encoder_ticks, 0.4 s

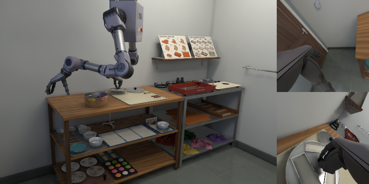R joints -7 27 66 -4 -83 126, 237 -602 65, -2 -3 -100, -61 -79 4, 2, tips 15 38 123, 22 63 125, 5 47 123, -12 42 56, -28 39 52. L joints -26 25 126 13 -62 16, 353 346 232, 0 0 -100, -100 0 0, 96, tips 15 12 123, 26 -105 124, 5 -106 125, -16 -106 122, -40 -102 103. Torso joints 695. Base. Camera -378 1613 593, 17 -95 -24, -98 -18 3
1974,2357,2798,1997,1104,3485,2,15,38,123,22,63,125,5,47,123,-12,42,56,-28,39,52,1757,2328,3483,2191,1343,2232,96,15,12,123,26,-105,124,5,-106,125,-16,-106,122,-40,-102,103,695,0,0,2048

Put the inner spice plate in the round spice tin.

1870,2353,2967,1938,1133,3367,0,19,67,109,20,39,116,5,40,119,-12,43,56,-27,39,52,1757,2328,3483,2190,1343,2232,96,15,12,123,26,-105,124,5,-106,125,-16,-106,122,-40,-102,103,695,0,0,2048
